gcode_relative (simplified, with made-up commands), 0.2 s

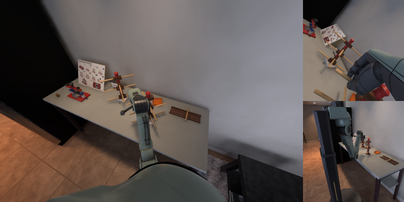R 521 338 278, 34 18 -92, 66 65 38, 6, tips 19 39 149, 32 64 150, 8 65 150, -13 52 67. Base. Head 23 46. Camera 104 32 798, 64 27 -72, 39 -92 0

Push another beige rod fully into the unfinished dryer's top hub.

G91 G1 X2.8 Y-0.8 Z-0.1 A0.1 B0.1 C-0.6 S0.0
